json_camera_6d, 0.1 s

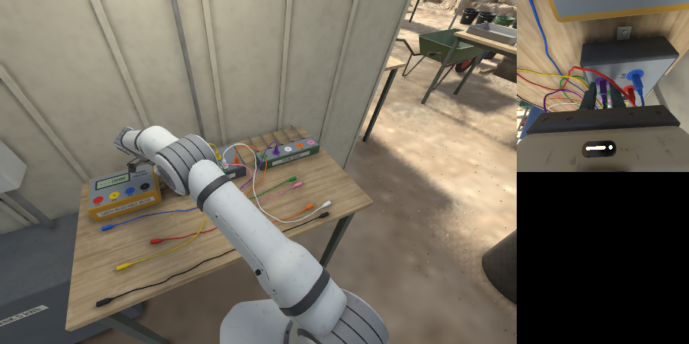R -294 6 886, 45 45 77, -41 -67 63, 24. Base. Camera 732, 0 -69 -72
{"arm": {"position": [-0.294, 0.006, 0.886], "rotation": [-0.797, 0.593, 0.115, -0.405, -0.665, 0.627], "gripper": 0.024}, "base": [0.000, 0.000, 0.000]}

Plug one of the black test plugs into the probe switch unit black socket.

{"arm": {"position": [-0.302, -0.013, 0.860], "rotation": [-0.796, 0.594, 0.115, -0.405, -0.665, 0.627], "gripper": 0.024}, "base": [0.000, 0.000, 0.000]}
